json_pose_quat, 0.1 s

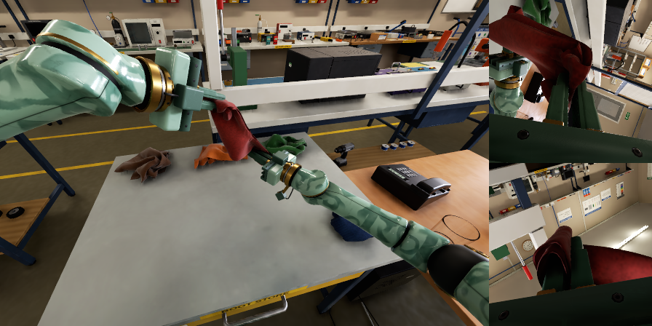R 651 -57 957, 70 71 3, -71 70 1, 4. L 542 32 1172, 68 -60 -42, 31 -29 91, 7. Base. Head -3 40. Camera 179 -4 1316, 76 -4 -64, -5 -100 0
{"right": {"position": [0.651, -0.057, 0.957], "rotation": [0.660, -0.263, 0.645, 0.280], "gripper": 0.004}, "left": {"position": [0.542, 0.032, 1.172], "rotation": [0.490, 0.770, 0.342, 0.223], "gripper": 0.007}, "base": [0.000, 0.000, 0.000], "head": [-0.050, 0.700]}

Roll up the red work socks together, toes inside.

{"right": {"position": [0.651, -0.058, 0.955], "rotation": [0.646, -0.236, 0.658, 0.308], "gripper": 0.000}, "left": {"position": [0.541, 0.032, 1.172], "gripper": 0.005}}
